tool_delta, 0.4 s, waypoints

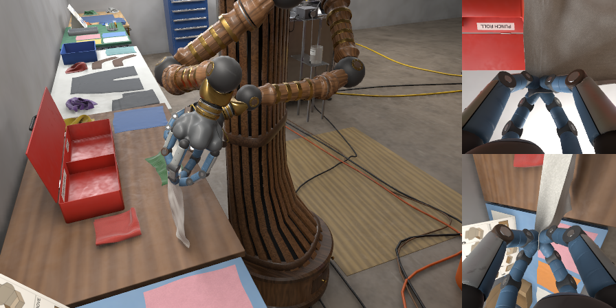R -148 486 710, -44 88 -18, 84 33 -43, 4, tips 0 -13 176, 11 0 175, 1 11 175, -11 -2 174. L -204 490 930, -88 32 -35, 47 67 -58, 6, tips 0 14 176, 11 2 175, -2 -11 175, -12 0 174. Base. Camera 1599, -2 51 86, 100 3 0

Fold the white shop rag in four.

R535540508496504500496t500508495i488500492m499487492r512503493 L529531477497503500494t500492495i487498493m502513492r511500493
